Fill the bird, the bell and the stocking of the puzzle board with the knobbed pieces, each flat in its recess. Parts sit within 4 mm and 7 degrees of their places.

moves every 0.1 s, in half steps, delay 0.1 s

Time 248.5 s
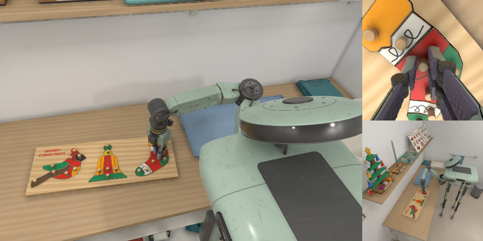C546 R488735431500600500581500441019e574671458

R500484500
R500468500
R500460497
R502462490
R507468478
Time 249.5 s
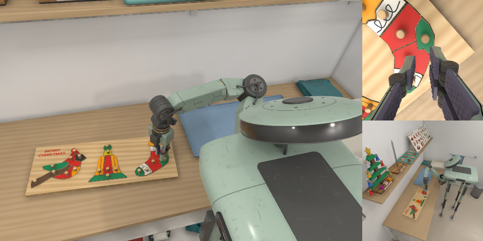C546 R492719415500600500581500441019e574660453

R522408422e487450474
R518460436499500498500e487468482
R511496458e489486491
R506500476e495494497
R504500489
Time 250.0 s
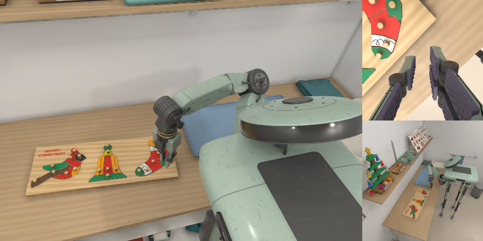C546 R497704398500600500581500441019e571652448

hold
hold
hold
hold
hold
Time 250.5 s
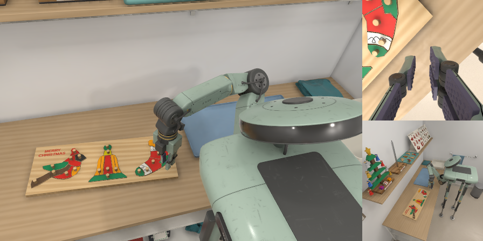C546 R497704397500600500581500441019e571652448

hold
hold
hold
hold
hold
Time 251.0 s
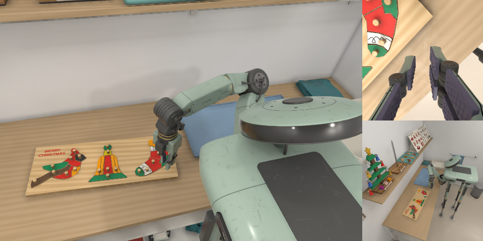C546 R497704397500600500581500441019e571652448

done
